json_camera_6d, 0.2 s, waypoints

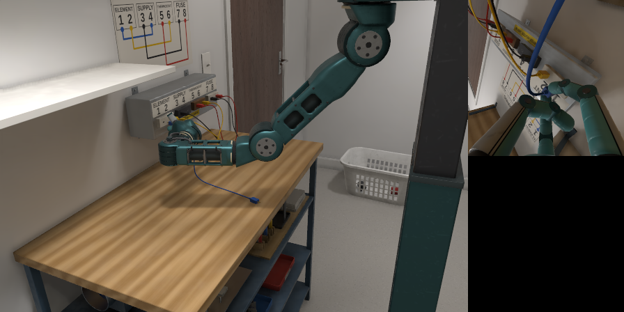R -193 -107 1300, -36 -37 85, -93 15 -33, 20, tips 0 29 105, 12 7 148, -11 6 149. Base. Camera 603, -4 -92 -39
{"arm": {"position": [-0.193, -0.107, 1.300], "rotation": [0.003, 0.915, 0.403, -0.932, 0.149, -0.331], "gripper": 0.020, "thumb": [0.000, 0.029, 0.105], "index": [0.012, 0.007, 0.148], "middle": [-0.011, 0.006, 0.149]}, "base": [0.000, 0.000, 0.000]}

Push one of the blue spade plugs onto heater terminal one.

{"arm": {"position": [-0.197, -0.109, 1.303], "rotation": [0.015, 0.917, 0.400, -0.928, 0.162, -0.337], "gripper": 0.005, "thumb": [0.000, 0.029, 0.105], "index": [-0.004, -0.002, 0.138], "middle": [0.004, -0.002, 0.139]}, "base": [0.000, 0.000, 0.000]}
